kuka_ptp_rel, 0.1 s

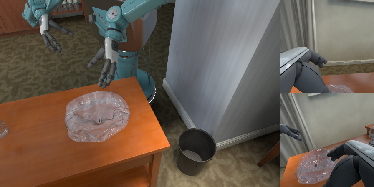R joints 65 36 -40 126 -115 68 -105, 496 -15 930, -21 76 -61, 97 22 -6, 96, tips 15 -12 123, 21 106 124, 4 106 125. L joints -25 137 36 124 -133 59 -14, 627 243 936, 57 -39 -72, -56 -83 1, 96, tips 15 12 123, 21 -106 124, 4 -106 125. Torso joints 146. Camera 1046 625 1401, -63 -31 -72, -45 90 1

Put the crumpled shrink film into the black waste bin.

R: PTP_REL {A1 0.62, A2 0.36, A3 -0.03, A4 0.93, A5 -0.12, A6 0.09, A7 0.73}
L: PTP_REL {A1 1.25, A2 -0.21, A3 -0.26, A4 0.81, A5 -0.02, A6 0.30, A7 0.26}
SET_torso({t1 -9.5})
